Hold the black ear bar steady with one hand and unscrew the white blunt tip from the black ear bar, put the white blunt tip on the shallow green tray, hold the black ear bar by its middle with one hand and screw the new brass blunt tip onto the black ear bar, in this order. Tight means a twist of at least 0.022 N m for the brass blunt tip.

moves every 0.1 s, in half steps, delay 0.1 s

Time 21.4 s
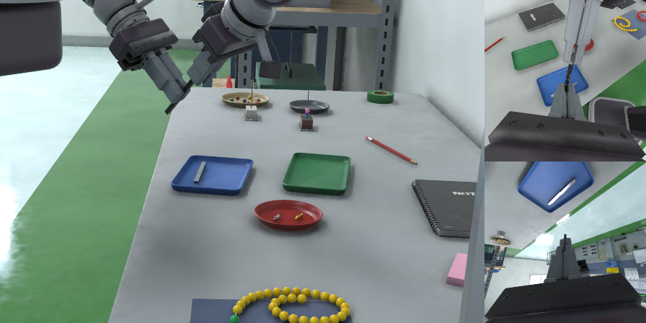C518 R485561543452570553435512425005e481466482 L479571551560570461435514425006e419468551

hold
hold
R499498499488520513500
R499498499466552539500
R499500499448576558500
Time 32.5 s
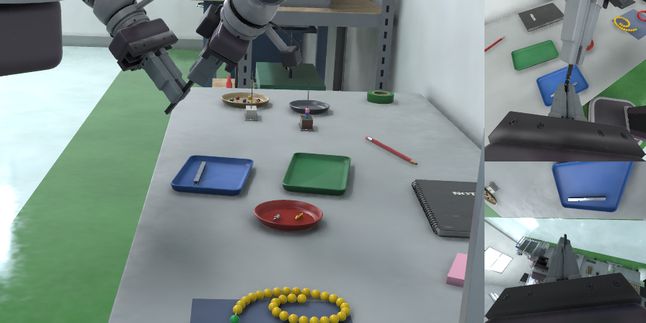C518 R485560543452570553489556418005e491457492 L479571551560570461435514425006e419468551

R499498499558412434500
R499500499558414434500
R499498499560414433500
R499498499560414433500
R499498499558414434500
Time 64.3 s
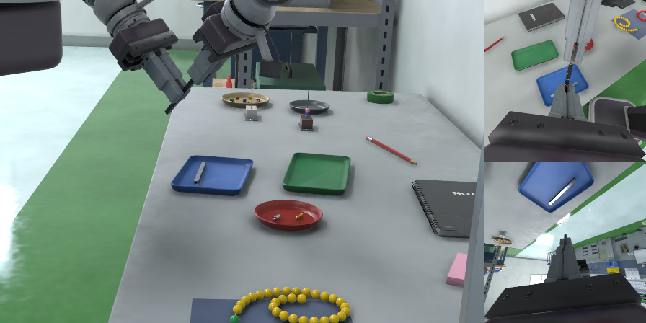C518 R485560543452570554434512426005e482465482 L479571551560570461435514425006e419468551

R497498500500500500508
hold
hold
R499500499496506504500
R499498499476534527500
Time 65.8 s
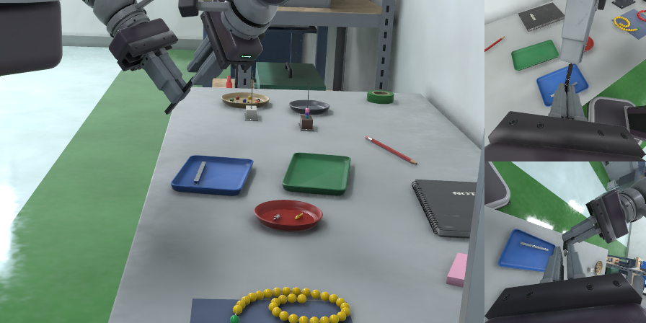C518 R485560543452570553475431568013e486460487 L479571551560570461435514425006e419468551

R499498499442586566500
R499498499442588566500
R499500499442586566500
R499498499443586564500
R497498497443586564500
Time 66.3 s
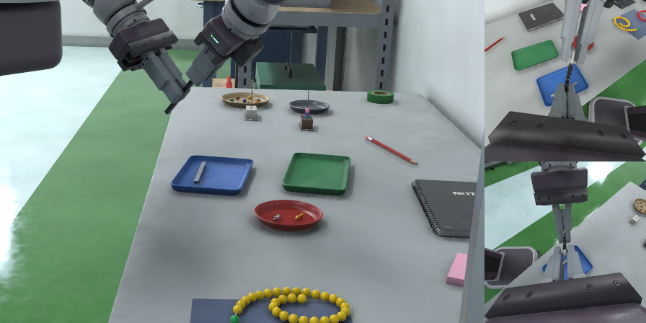C518 R485560543452570553564487575013e489459489 L479571551560570461435514425006e419468551

R497498500443588567500
R497498500443586567500
R499498499442586566500
R499498499442586566500
R499498499442588566500
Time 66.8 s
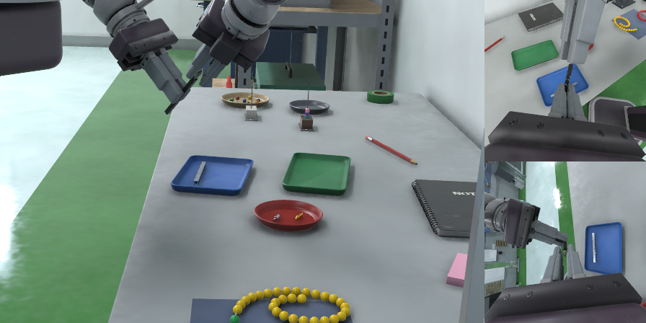C518 R485560543452570553582557499013e490457491 L479571551560570461435514425006e419468551

R499498499442588566500
R499498499442586566500
R499498499442586566500
R499498499442586566500
R496500499446582561500
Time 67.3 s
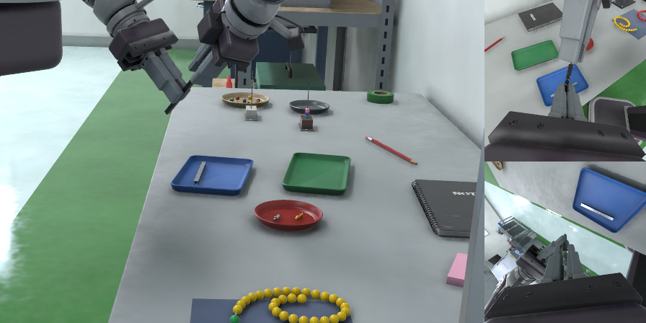C518 R485560543452570553508564423013e491456492 L479571551560570461435514425006e419468551

R497500500466552539500
R499498499487520515500
hold
R499498499
hold
hold
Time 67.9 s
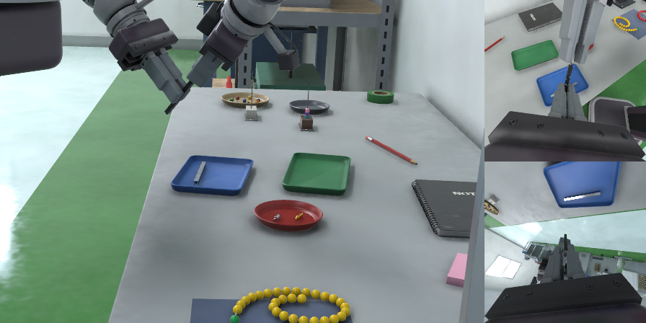C518 R485560543453570554469544416013e492456492 L479571551560570461435514425006e419468551

R499498499500500500487
hold
hold
hold
R499498499513482485500
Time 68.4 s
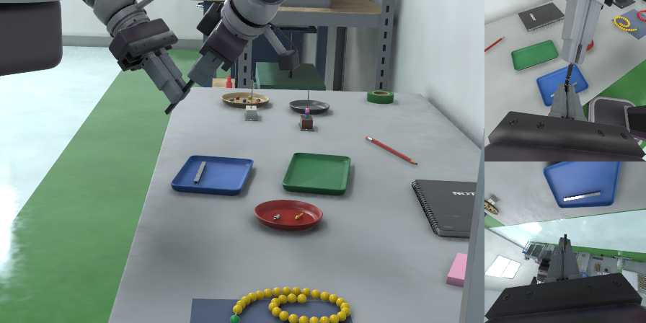C518 R485560543453570553469544416005e492456492 L479571551560570461435514425006e419468551

R499498499534448461500
R499498499552422442500
R499498499558414434500
R499498499558414434500
R497498497558416434500
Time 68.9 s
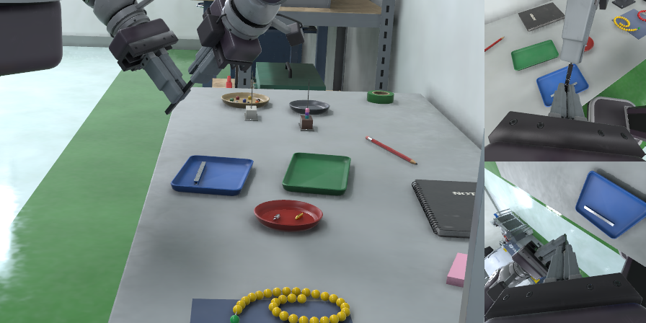C518 R485560543452570553537571440005e491457492 L479571551560570461435514425006e419468551

R497498497558414434500
R499498499557414433500
R499498499557414433500
R499498499560414433500
R499500499560412433500
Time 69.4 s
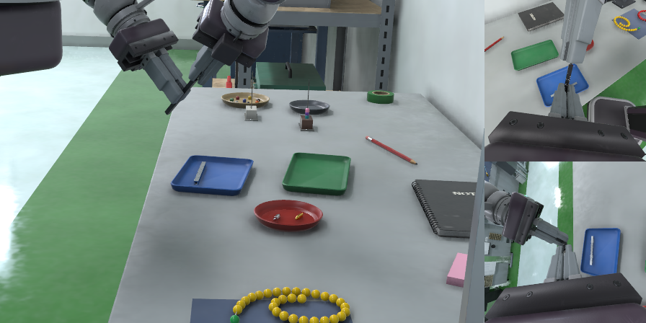C518 R485560543453570554588540526005e490457490 L479571551560570461435514425006e419468551

R499500499557412433500
R500498497557414433500
R499498499558414434500
R499500499558414434500
R499500499557414433500
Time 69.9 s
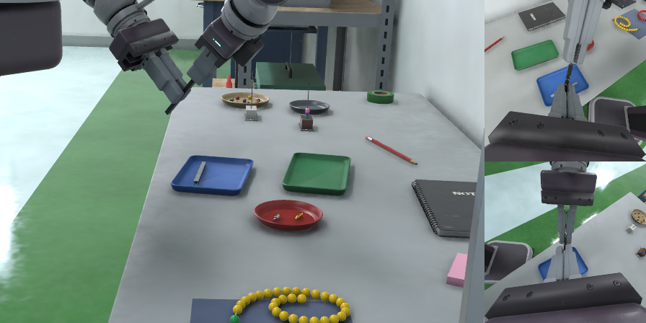C518 R485560543452569554541464584005e488459489 L479571551560570461435514425006e420468551

R500500497557414433500
R500498500558414431500
R500498500560414433500
R499498499557416433500
R499498499557416433500
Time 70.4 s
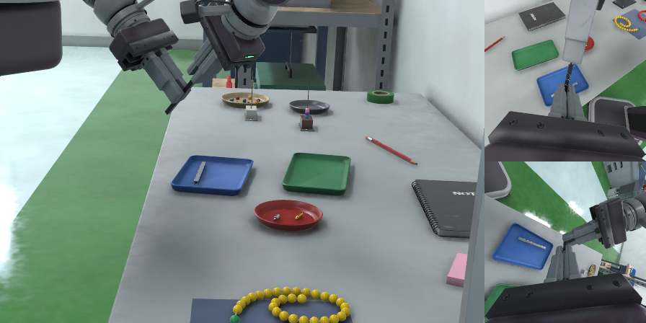C518 R485560543452569554448428546005e486461486 L479571551560570461436514425006e419468551

R500498500557414433500
R500498500558414434500
R499500499560414433500
R499498499560414433500
R499498499557414433500
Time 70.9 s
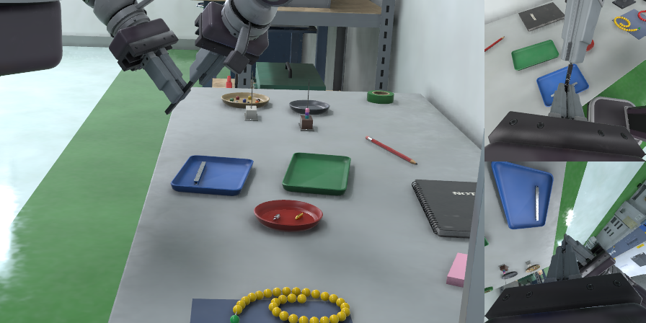C518 R485560543452570554414473457005e483464484 L479571551560570461435514425006e419468551

R497498500545434446500
R497498500524466473500
R499498499
hold
hold
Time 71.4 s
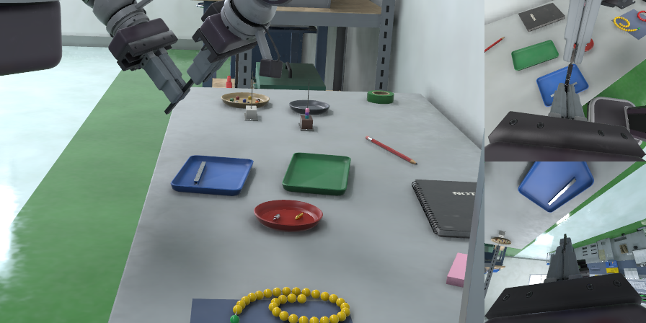C518 R485560543452570553435512425005e481465482 L479571551560570461435514425006e419468552

hold
R499498499500502500510
R497498500500500500508
hold
hold
R499498499496506504500
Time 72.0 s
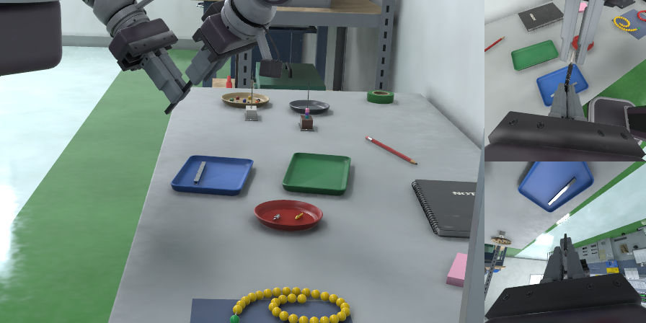C518 R485560543452570553435512425013e481465482 L479571551560570461435514425006e419468551

R499498499477536525500
R499500499456566549500
R499498499444582563500
R499498499442586566500
R499498499440588567500
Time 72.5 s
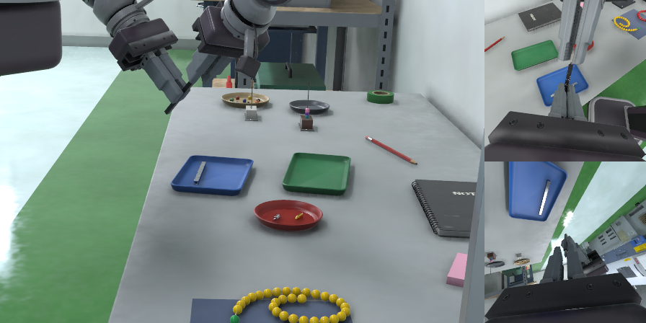C518 R485560543452570553413474458013e483464484 L479571551560570461435514425006e419468551

R499498499443586567500
R499498499443588567500
R497498497442586566500
R499498499442586566500
R497498500443586567500
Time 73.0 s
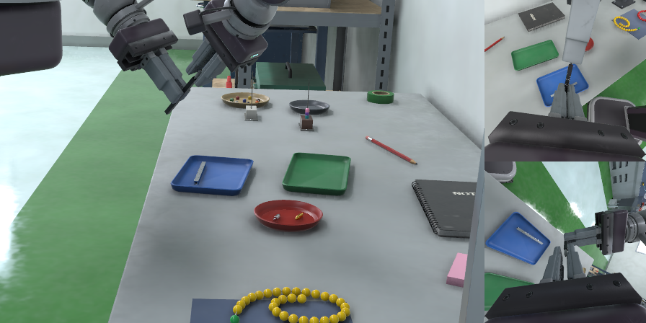C518 R485560543453570553449429548013e485461486 L479571551560570461435514425006e419468551

R497498500443588567500
R499498499442586566500
R499498499442586566500
R499498499442586566500
R499500499443586567500
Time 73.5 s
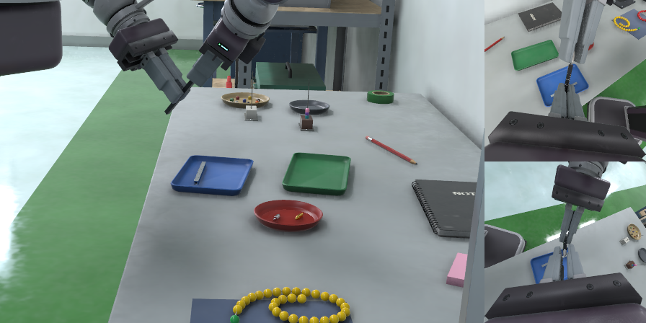C518 R485560543452570553532458585013e488459488 L479571551560570461435514425006e419468551

R499498499445586566500
R499498499442588566500
R499498499442588566500
R497498500442586566500
R499498499442586566500
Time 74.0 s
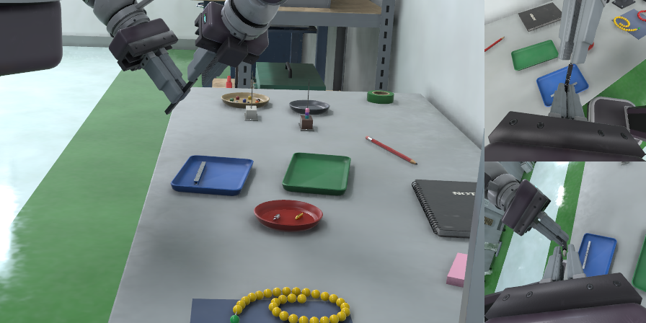C518 R485560543453570554588540526013e490458490 L479571551560570461435514425006e419468551

R499498499442586566500
R497498497442586566500
R497498500442588566500
R497498500442588566500
R499498499442586566500
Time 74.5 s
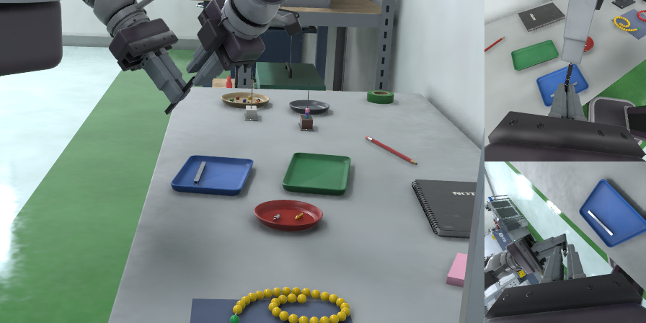C518 R485560543452570553536571439013e491457491 L479571551560570461435514425006e419468551

R499498499446580561500
R500498497466552539500
R500496497
hold
hold
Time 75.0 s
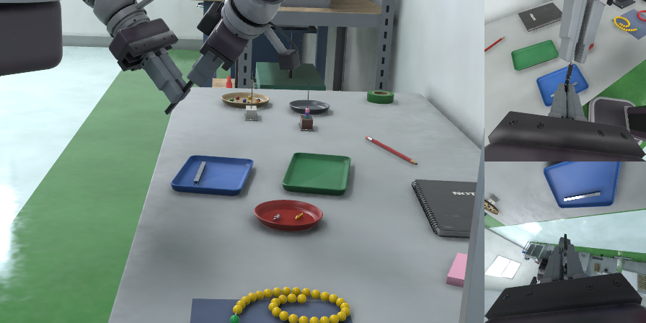C518 R485560543453570553469544415013e492456492 L479571551560570461435514425006e419468551

R499498499500500500500
hold
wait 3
R497500497500500500487
hold
hold
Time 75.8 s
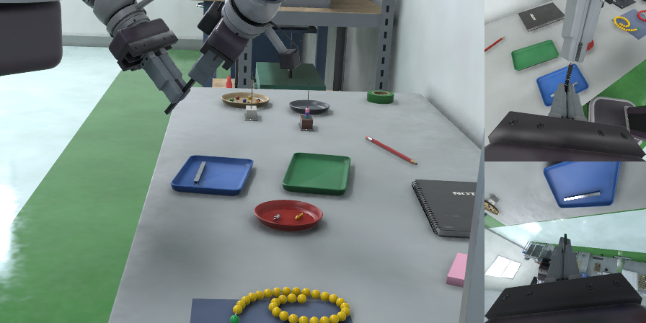C518 R485560543452570553469544415005e492456492 L479571551560570461435514425006e419468551

R499498499
R499498499513480485500
R499498499536448460500
R499498499552424442500
R499498499558414434500
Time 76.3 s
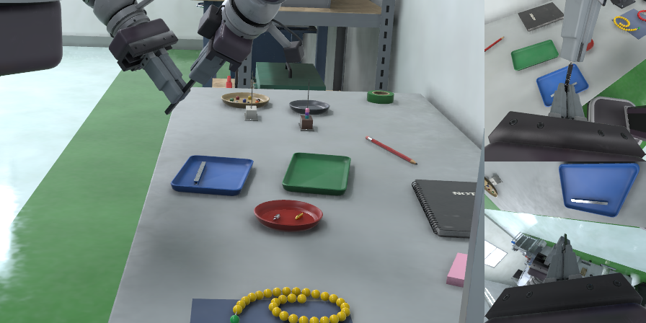C518 R485560543452570554499560420005e492456491 L479571551560570461435514425006e419468551

R499498499557414433500
R499498499557414433500
R499498499558414434500
R499500499558414434500
R499500499560414433500
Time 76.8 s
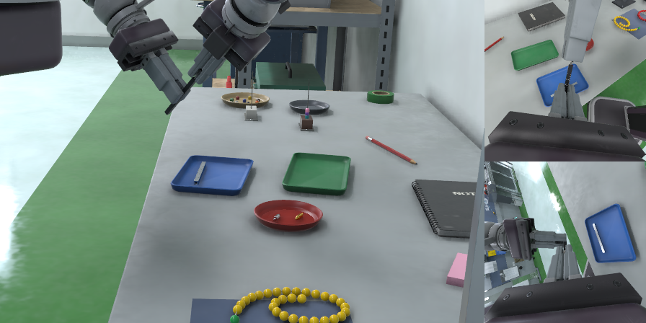C518 R485560543452570553573565480005e490457490 L479571551560570461435514425006e419468551

R499500499558412431500
R499498499557412433500
R499498499557414433500
R499500499558414434500
R499500499558414434500
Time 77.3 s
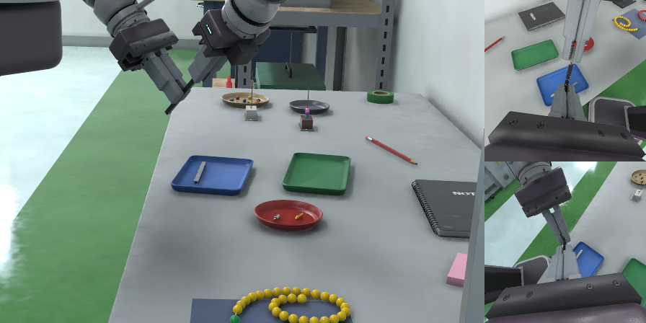C518 R485560543452570554570494571005e489458489 L479571551560570461435514425006e420468551

R499500499557414433500
R499498499558414431500
R499498499557414433500e496506496
R500500500558414434500
R500500500560414433500
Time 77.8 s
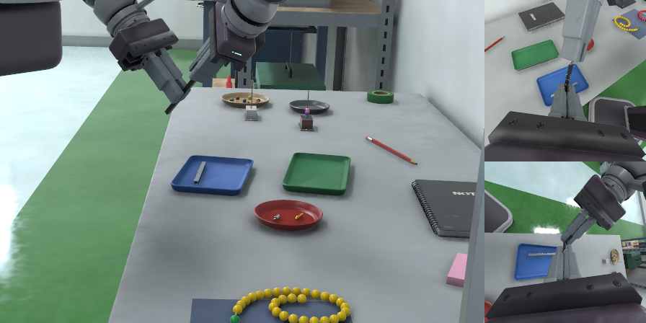C518 R485560543452570553484433573005e487459487 L479571551560570461436514425006e419468551

R500498500558414431500
R499498499557414433500
R499498499557414433500
R499500499560414433500
R499498501560414433500
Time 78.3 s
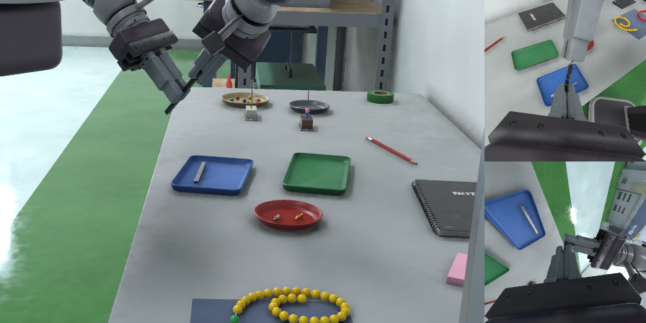C518 R485560543452570553415447493005e485462485 L479571551560570461435514425006e419468551

R499498499558416434500
R499498499557414433500
R499498499545432446500
R501494496524466473500
R502492494
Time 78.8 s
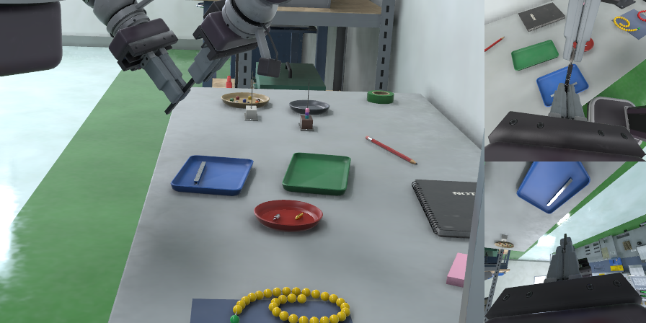C518 R485560543452570553433511426005e482464482 L479571551560570461435514425006e419468551

hold
hold
hold
R502492494
R508488488497502500500 L499498499500498500500
R519486487492510503500 L496496496495494503500
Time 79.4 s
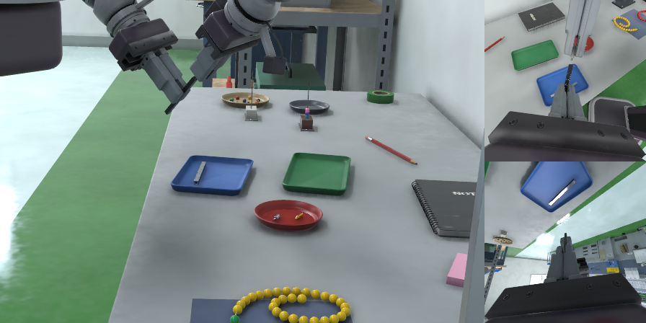C518 R486558541453570554434512426005e482464481 L479571551560570461435514425006e419468551

R530492487482520508500 L493494493488486508500
R542506492470536513500 L488492492478472516500
R550522501460552515500 L484490491467460522500
R554532508454564516500 L479488487456452528500
R557534508453570517500 L476486484451446531500
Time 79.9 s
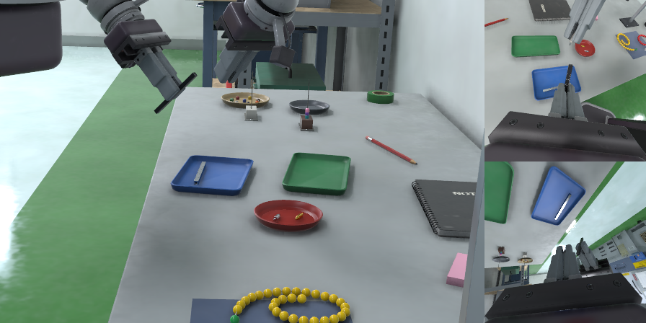C518 R496560540460578549415489449005e485462482 L476569549560570462454491411006e419466551

R557536508456574514500 L475484483451444531500
R559536509460578512500 L475484483451442531500
R559536509462580509500 L475486483451442531500
R557534508465580509500 L476486484451444531500
R557534508469582505500 L476486484452448530500
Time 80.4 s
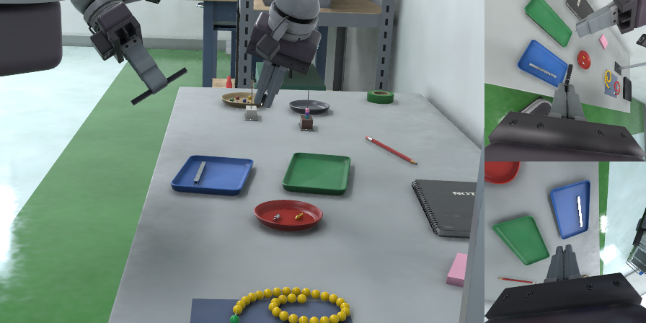C518 R512570542478591537407469521005e490465489 L470566545560570462511445417006e417460551

R559534509473584503500 L481488486458452527500
R559534509477586501500 L484490488467464522500
R557534508480584498500 L488492492478476513500
R554538508484578497500 L494496495489488506500
R547542507488570495500
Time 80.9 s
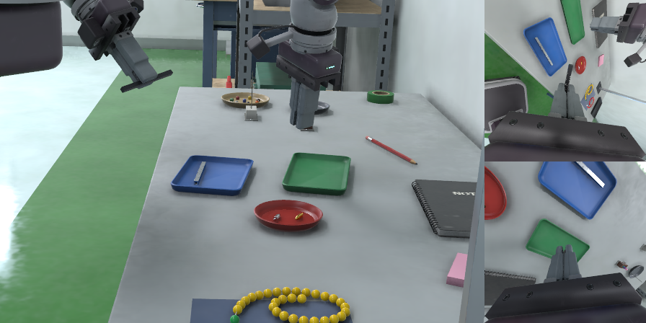C518 R527580545498597523449479583005e493472496 L466563543560570461546430446006e416456550

R533550505493552496500
R519552503496532496500
R507544501500516497500
R500532500
R497516497
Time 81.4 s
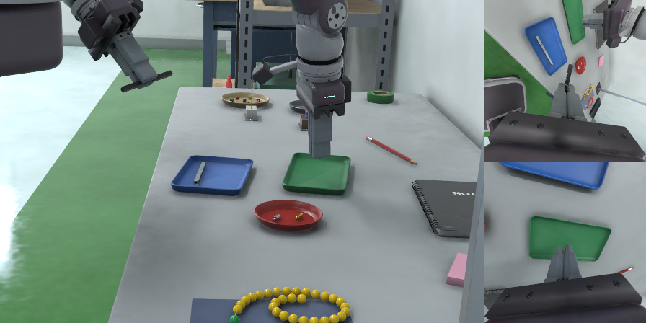C518 R534592546507598517479484597005e495485500 L467564543560570461547430446006e416456550

hold
R499498499
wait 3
R499504499
R500512497
R501520499
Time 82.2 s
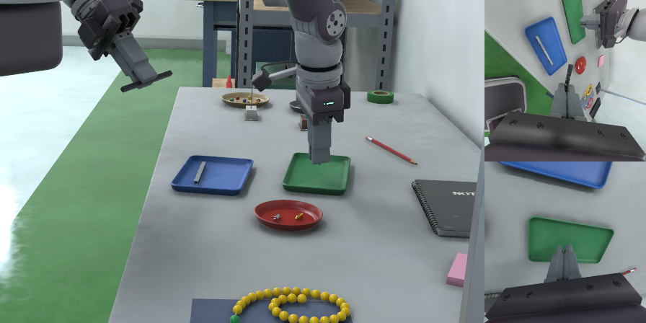C518 R534594546507598518479484597005e495487500 L467563543560570461547430446006e416456550

R501520499
R500514500
R499506499
R499502499
hold
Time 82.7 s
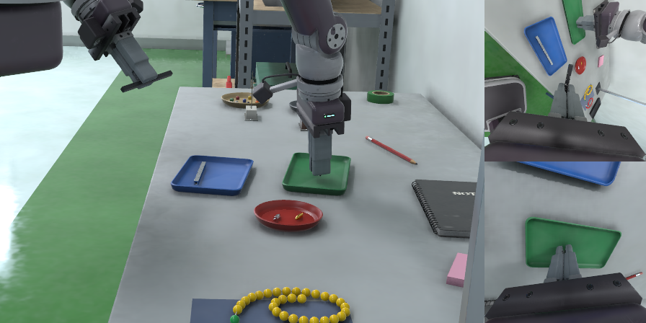C518 R534598545507598518479484597005e496491500 L467564543560570461547430446006e416456550

hold
hold
R497498500499500499510
R497498500499500499508
hold
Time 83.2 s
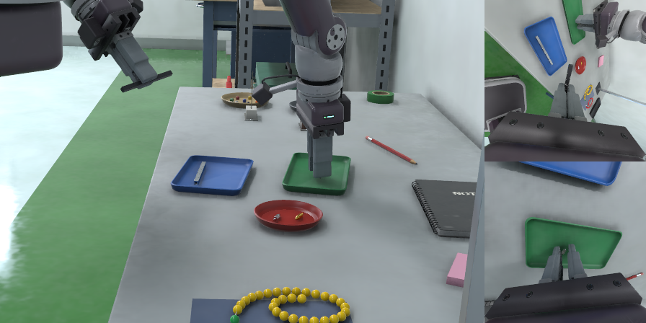C518 R534599546508598517479485597015e496492501 L467564543560570461547430446006e416456550

hold
R499492499
R500484497
R498472496
R497460495501504501500
